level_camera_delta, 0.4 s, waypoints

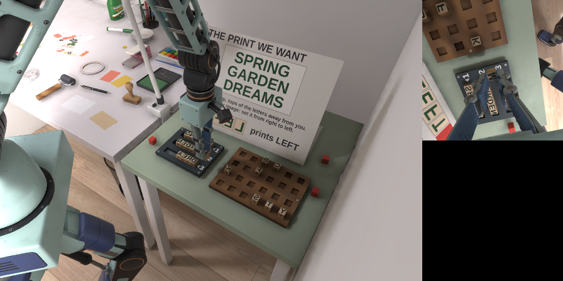R -24 592 555, 1 100 -1, -55 0 -83, 17. Base. Camera 673, 0 71 70, 100 1 0

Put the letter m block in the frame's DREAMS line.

R425502536500500501483 B500500500
